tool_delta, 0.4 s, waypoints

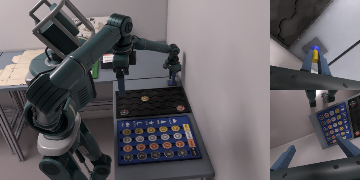R -57 542 760, 0 100 0, 8 0 100, 110. L 207 1014 1446, 0 100 0, -58 0 81, 15. Base. Camera 1059, -2 61 79, 100 4 0

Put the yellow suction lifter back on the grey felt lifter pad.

R500500500 L500500500500501500525
